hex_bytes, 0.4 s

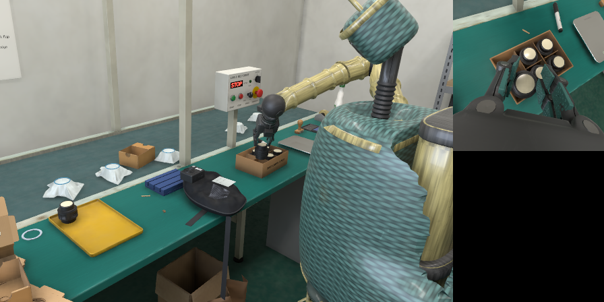R 173 549 1484, -6 79 61, 100 0 10, 42. Base. Camera 1462, 2 38 93, 100 -4 0

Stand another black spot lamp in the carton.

6CB7FB99180B8007F1B63800800800
